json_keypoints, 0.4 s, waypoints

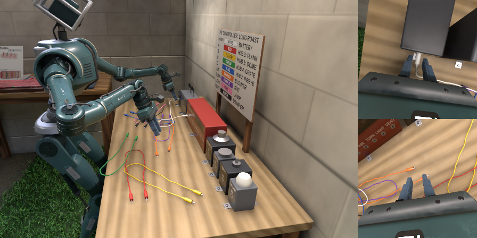R 435 -317 111, 39 -12 -91, -31 -95 0, 26. L 604 292 54, 41 0 -91, 0 -100 0, 26. Base. Camera 369 -1261 579, 15 90 -40, 99 -16 1
{"right": {"points": [388.6, -302.5, 221.0, 442.3, -295.3, 111.5, 428.3, -338.9, 111.4]}, "left": {"points": [555.2, 292.0, 163.8, 604.1, 268.6, 54.2, 604.0, 315.0, 54.1]}, "base": [0.0, 0.0, 0.000]}

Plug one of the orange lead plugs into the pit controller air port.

{"right": {"points": [404.1, -274.0, 204.9, 452.4, -298.6, 95.4, 416.1, -326.4, 95.2]}, "left": {"points": [499.7, 297.1, 207.1, 548.6, 273.7, 97.6, 548.5, 320.1, 97.5]}, "base": [0.1, 0.0, 0.000]}
